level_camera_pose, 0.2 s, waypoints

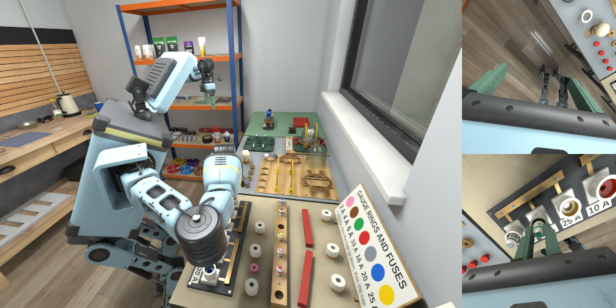R -37 534 612, 1 100 0, -51 1 -86, 19. L -137 304 1190, 0 100 0, 37 0 -93, 110. Base. Camera 1461, -3 47 88, 100 6 0
R491634403501600500449501414019 L466576547500600500537500407110 B500500500

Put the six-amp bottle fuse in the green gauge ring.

R491637403501600500449500414000
